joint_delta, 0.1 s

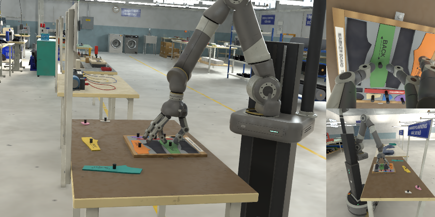R joints 56 16 -14 138 8 27 -49, 200 -340 44, 5 -4 -100, 76 -65 7, 29, tips 0 -27 176, 30 107 170, 0 25 178, -30 107 170. Torso joints 747. Base. Camera 1814 552 524, -85 -49 -19, -51 86 6

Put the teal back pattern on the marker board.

R473475482494468534535508t500496500i500514490m500504500r500514489 B500500500
